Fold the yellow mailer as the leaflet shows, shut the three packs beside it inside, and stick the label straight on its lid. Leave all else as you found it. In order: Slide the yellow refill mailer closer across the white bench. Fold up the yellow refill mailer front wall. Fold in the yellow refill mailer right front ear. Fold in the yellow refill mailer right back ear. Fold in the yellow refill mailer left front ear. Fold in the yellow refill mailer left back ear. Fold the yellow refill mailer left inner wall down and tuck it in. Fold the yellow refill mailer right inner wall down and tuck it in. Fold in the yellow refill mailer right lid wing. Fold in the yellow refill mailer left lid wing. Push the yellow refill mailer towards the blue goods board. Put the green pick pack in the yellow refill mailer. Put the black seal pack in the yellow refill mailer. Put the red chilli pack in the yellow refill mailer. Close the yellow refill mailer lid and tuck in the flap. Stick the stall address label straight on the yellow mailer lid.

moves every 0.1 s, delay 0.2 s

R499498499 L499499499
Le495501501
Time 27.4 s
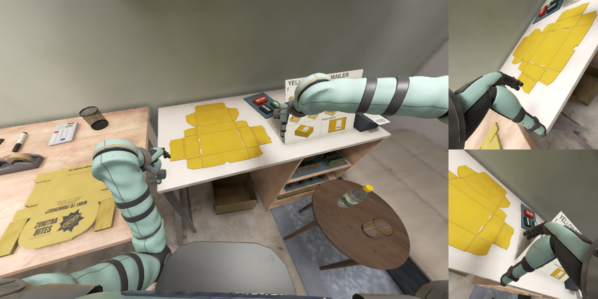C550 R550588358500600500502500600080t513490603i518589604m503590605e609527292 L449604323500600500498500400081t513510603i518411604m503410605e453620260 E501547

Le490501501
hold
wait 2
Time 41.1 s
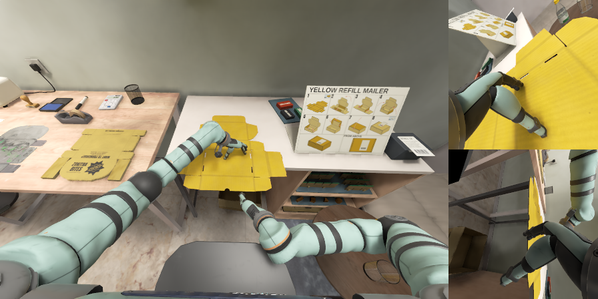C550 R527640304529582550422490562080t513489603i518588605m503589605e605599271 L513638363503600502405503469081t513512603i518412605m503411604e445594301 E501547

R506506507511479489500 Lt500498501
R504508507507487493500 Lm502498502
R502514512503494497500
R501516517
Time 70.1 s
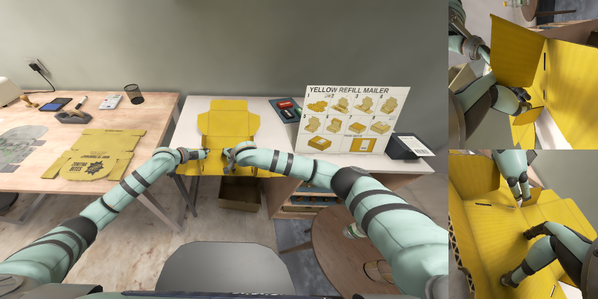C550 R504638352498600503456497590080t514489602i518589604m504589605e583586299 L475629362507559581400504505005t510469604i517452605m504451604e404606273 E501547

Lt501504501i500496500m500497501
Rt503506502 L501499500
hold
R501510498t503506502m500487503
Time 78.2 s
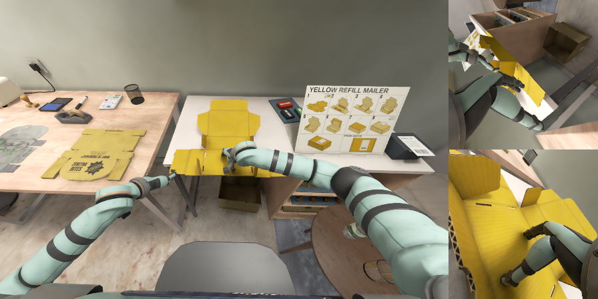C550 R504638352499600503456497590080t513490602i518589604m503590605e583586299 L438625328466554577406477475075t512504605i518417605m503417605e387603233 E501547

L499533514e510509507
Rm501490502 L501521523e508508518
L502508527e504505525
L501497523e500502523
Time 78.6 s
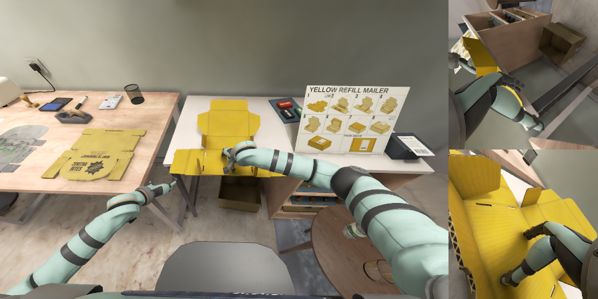C550 R504638352499600503456497590080t513490602i518589604m503590605e583586299 L435641330466554577406477475075t512504605i518417606m503417605e390605231 E501547

L501488516e498498517
L501477509500501499500e494494511
L502466503500501497500
L503464500500500494500
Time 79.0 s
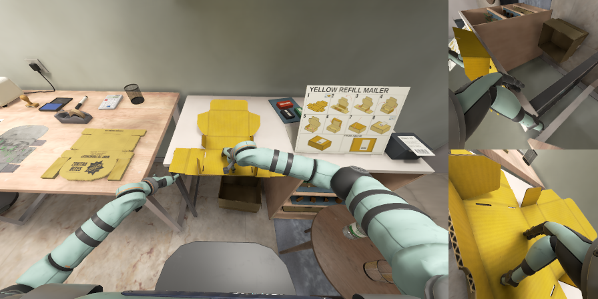C550 R504637352499600503456497590080t514490602i518589604m503590605e583586299 L435642339466554577406477475075t512504605i518417606m504417605e391606240 E501547

L505466501501500490500i500501500m499501500
L506472500500498487500t500497501i500502501
L507480499499494485500t501490502i499507501m500503500
L510487497499488479500t501483502i499511501m500505500
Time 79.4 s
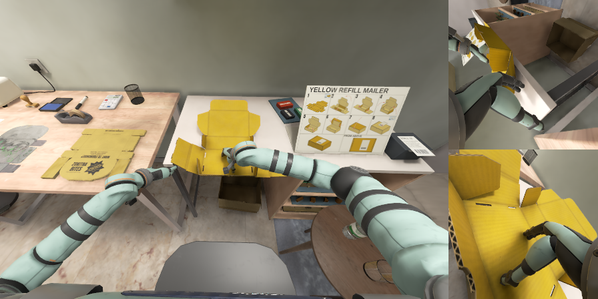C550 R504638352499600503456497590080t513490602i518589604m503590605e583586299 L437627340472556578404486476074t512504605i518417606m504417605e386602242 E501547

L513490496498482474500t501481501i499512501m500506500
Rm501491503 L515493495498477470500t500487500e554539475
L518494494498474468500t499514498i501490499m499494500e572541472
L521495494498474467500m499491499
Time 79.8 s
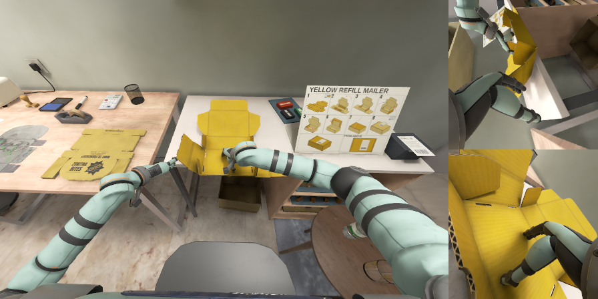C550 R504638352499600503456497590080t513490602i518589604m503590605e583586299 L441621338478566572410514459052t513490607i517428607m504423606e393608238 E501547

L523496495499474468500t500517498m500490499e577521477
L524496497502476471500i500495498e566510480
Rt503503500m501490502 L523496499503478475500i500496499m500499500e554503484
L515497500502486484500m500502500e515501494
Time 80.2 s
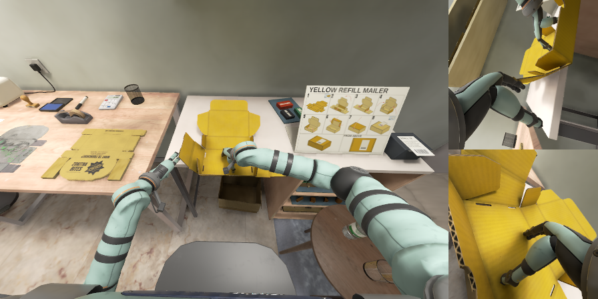C550 R504638352498600503456496590080t514490602i518589604m504590606e583587299 L450620335488577563448549430071t512501606i518420606m503417605e425622227 E501547

Li500497499e471499506
L500500501e449496514
Rm500490501 Le445491519
Rt503504501m500490501 Li500499500e446487524
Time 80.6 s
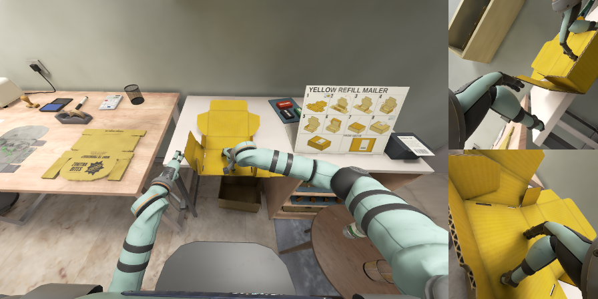C550 R504638352498600503456496590080t514490602i518589604m504590606e582587299 L456618335493577563478561424075t513504605i518416605m503416605e431623224 E501547

Le448483528
Li500501500e451478532
Rt503505501 L502499501500499498500t500502499i500499500m500498500e460478532
L511498501502491490500e501500514
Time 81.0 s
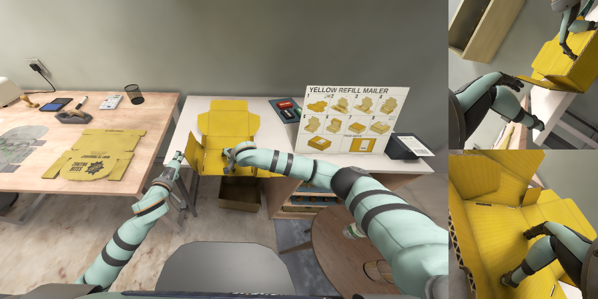C550 R504638352499600503456497590080t513490602i518589604m504590605e583587299 L456619334493577564478561424076t513504605i517415605m503416605e409618234 E501547

L522497501504482480500e547525493
L528495501504479477500t500501500
L527495501504480479500i501499500
Rt503505501 L517496501503488487500
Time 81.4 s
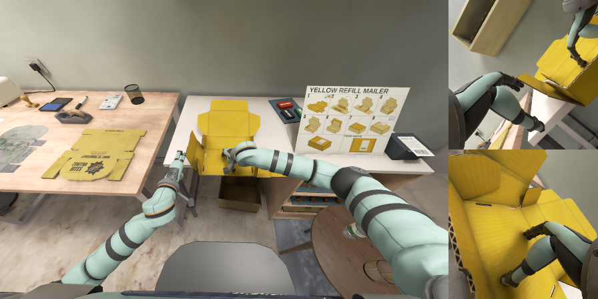C550 R505638352499600503456497590080t513490602i518589604m503589605e583586299 L461618335496576565498565424078t513506604i517415605m503415605e409618240 E501547

L506498501501496495500
Rm500490502
Li500501500
Rt502505501 Li500501500
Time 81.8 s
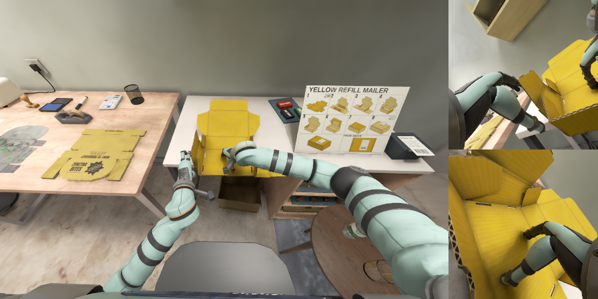C550 R504638352498600503456497590080t514491602i518589604m504590605e582586299 L468616335498573568526566429080t513506604i518414605m503415605e427624236 E501547

Li500501501
hold
L500500501
hold
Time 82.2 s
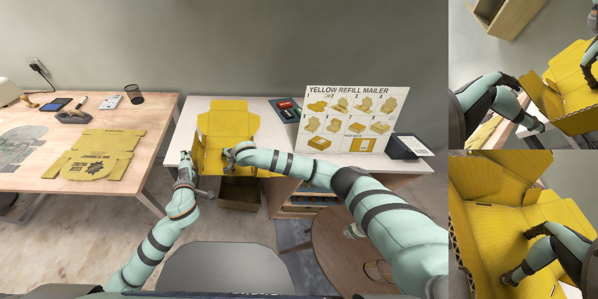C550 R504638352499600503456497590080t514490602i518589604m503590605e583586299 L468616335499573568526566429080t513506604i518414605m503415605e428624236 E501547

Rm500490503 Li500502500
hold
hold
Rt502504501
Li501499500
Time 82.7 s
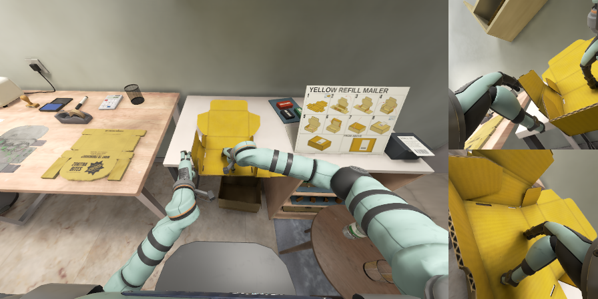C550 R504638352499600503456497590080t514491602i518589604m503590605e583586299 L468617335499573568526566429078t513506604i518416606m503415605e428624236 E501547

Rm501490502
hold
hold
Rm501490501
Rt502504500 Li500499500
Rt502503500
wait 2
Li500501500
Rm500490502 L502500501500499500500t500502500i500499500m500498501
L505501502501496498500e506501503
Rt502504501 L508501503503494496500t500503499i500497499m500497500e510501505
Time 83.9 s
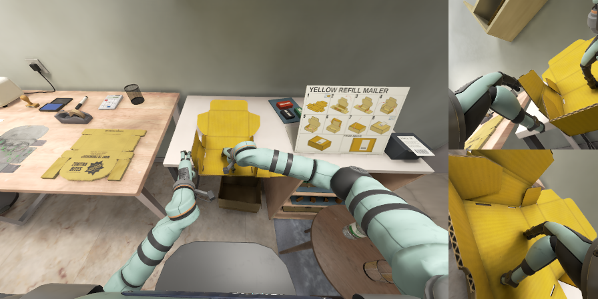C550 R504638352499600503456497590080t514490602i518589604m504590605e583586299 L468617335499573568526566429079t513506604i518414605m503415605e428624236 E501547

L509501503504494497500t500503499i500497499m500497500e511502505
L510501505504496498500t500501500i500499499m500499500e507501509
Rt502505501 L509501511506500502500t501499500e494499517
L508502516507506506500t501498501i500503501m501500500
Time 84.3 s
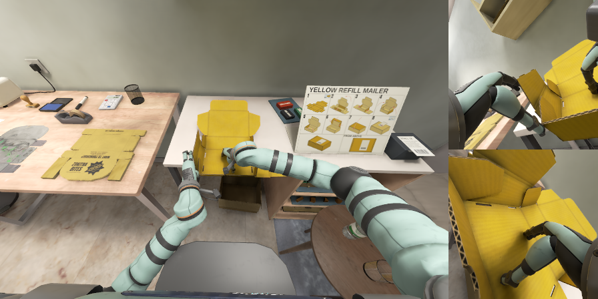C550 R504638352499600503456497590080t514490602i518589604m503590605e583586299 L471617336497571571534567434081t512510603i518412604m503411605e431624238 E501547

L508502516503513510500t501492502i500506502m500502500
L510502512497519513500t501491503i500507502
L510502509490523516500t501491502m500502500e465486530
L510503508485522518500t501494502i500504501m500502500e470484535
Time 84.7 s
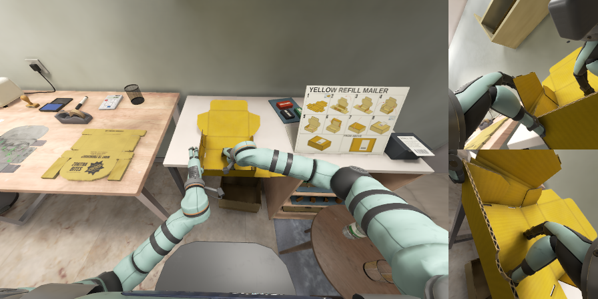C550 R504638352499600503456497590080t514491602i518589604m503590605e582586299 L475618341497565576522575437081t512510603i517413605m504411606e426623246 E501547

L511504507483514520500t501494501m500502500e491489534
Rt502504501 L510504506485507519500t500496501i501502500m500501500e507495527
Rm502489502 L506503505491503511500t500498501i501501500e508498515
L503501503t500499500i501499500m500499500e504499505
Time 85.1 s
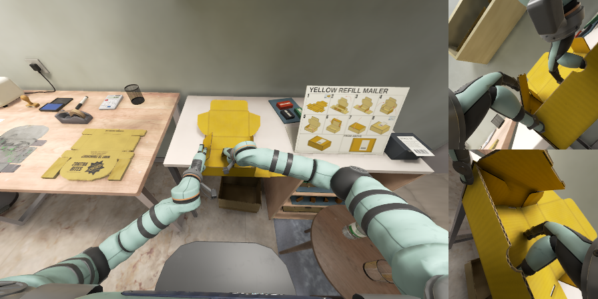C550 R504638352499600503456497590080t513491602i518589604m503590605e583586299 L480620344498578563484562423077t513505605i516418606m503414605e416618259 E501547

Lt501499500
hold
Lt501499501i502499500m500499500
Rt501504500
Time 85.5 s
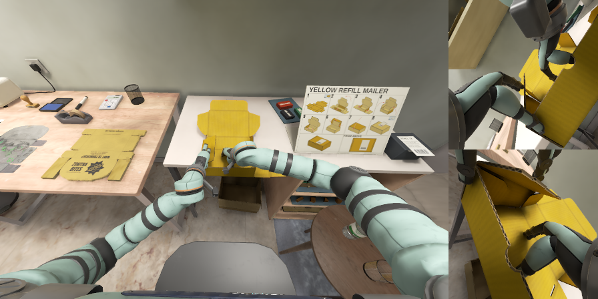C550 R504638352499600503456497590080t514490602i518589604m504590605e583586299 L480620344492582557477554419079t512507604i516418606m503414605e418617263 E501547

hold
Rt501503500 Lt500499500
hold
hold
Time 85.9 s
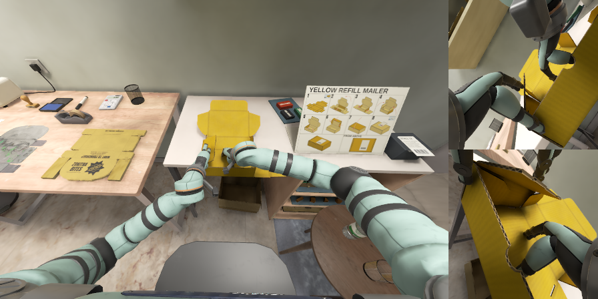C550 R504638352499600503456497590080t514490602i518589604m504590605e583587299 L480620344492582557477554419080t512507604i517417606m503413606e418617263 E501547

Rt501504501
hold
Lt501499501
Rt501505502
Rt501505501
Rm501490503
hold
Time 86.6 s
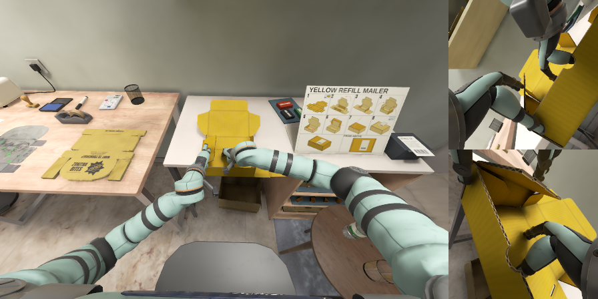C550 R504638352499600503456497590080t513490602i518589604m504590605e583587299 L481620344492582557477554419080t513508604i517417606m503413606e418617263 E501547

Lt500498501
hold
hold
R501496499t501505501m501488501 Lt500499500
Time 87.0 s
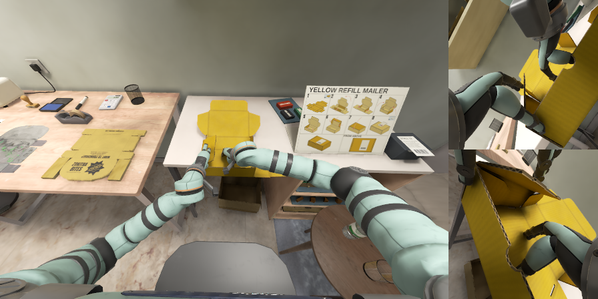C550 R504638352498600503456496590080t513491602i518589604m503590606e583587299 L480620344492582557477554419080t513507604i517417606m503413606e418617263 E501547

R502481500498498500500t501507502i500497501m501485501
R505464502499493500500t499502502m500493500 Li501499500
R509454502499488499500t499501502i500495501m499502499 Li501501500
R513456503498483499500m499505499
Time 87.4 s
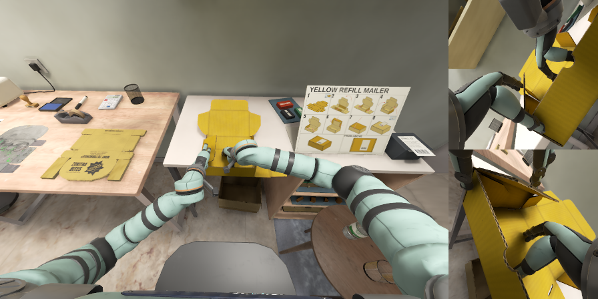C550 R505634351499600502455498589076t514495603i518588604m504579607e584585299 L481620344492582557477554419080t513507604i517416606m503413606e418617262 E501547

R516464505498481499500t499502500i500499500m499503499 Lt500501500i501499500
R518477507500481499500t499502500i500499500m500501499
R519490509501481499500t500510501i500495501m500497499
R521496512502481499500t500503500i500496500 Lt500501500
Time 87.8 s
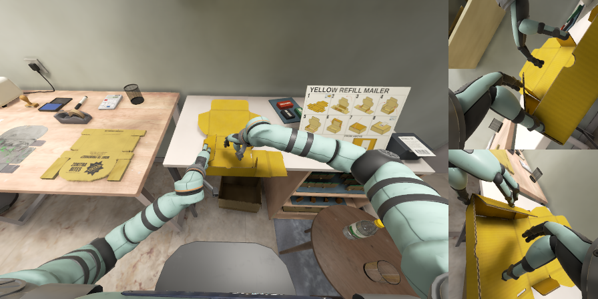C550 R510617353500600500436500577074t513496605i518583606m503581606e591572302 L481620344492582557477554419081t513506604i517414605m503413606e418617262 E501547

R524497514504480499500t500503500i500497500m500495500
R526498515506478499500t500500499i500498499
R527499517506478498500t500502499i500497499m500495500
R526499518506480498500t500503500i500497500
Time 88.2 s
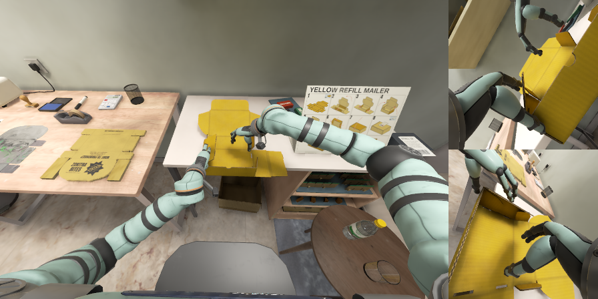C550 R519614358501600504416499554064t513502605i518579606m503578605e597568300 L481620343492582557477554419081t513508604i517413605m503413606e418617262 E501547

R524499518506482498500t500504500i500495500m500495500 Li501502501
R519499517505485498500t500505500i500494500m500496500
R514501517504489499500m500495500
R508511516503494499500t500504500i500495500m500496500
